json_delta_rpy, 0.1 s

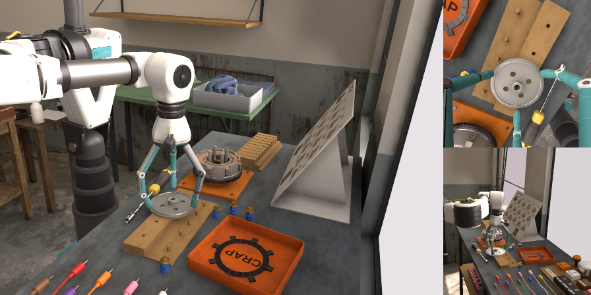R 465 -208 46, 0 0 -100, -100 0 0, 99, tips 0 -56 200, 49 28 199, -49 28 200. Base. Camera 848 -803 482, -37 84 -40, 91 42 4

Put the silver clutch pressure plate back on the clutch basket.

{"arm": {"position": {"x": 0.1, "y": 0.0, "z": -0.5}, "grip": 0.52, "thumb": {"thumb_x": 0.0, "thumb_y": -4.3, "thumb_z": 0.0}, "index": {"index_x": 5.4, "index_y": 3.7, "index_z": 0.0}, "middle": {"middle_x": -6.4, "middle_y": 2.6, "middle_z": 0.0}}}
